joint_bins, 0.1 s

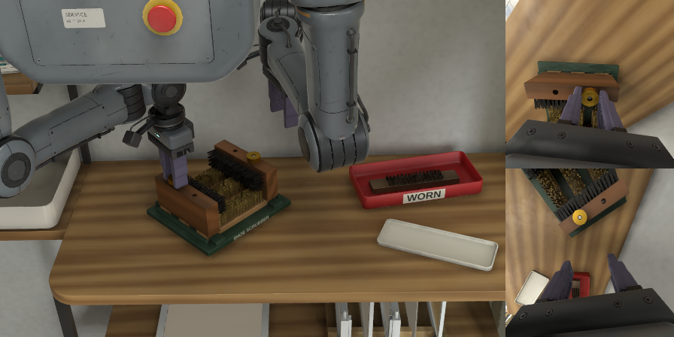R joints 2 4 -19 102 20 -103 64, 426 -169 190, 0 0 -100, 90 43 0, 60. L joints -8 4 -30 100 -25 -91 5, 310 45 115, 0 0 -100, 77 64 0, 29. Torso joints 604. Base. Camera -925 -237 985, 82 8 -57, 7 -100 -5

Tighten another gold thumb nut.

128 128 128 128 128 128 128 163 129 126 132 126 109 128 101 0 128 128 128 128
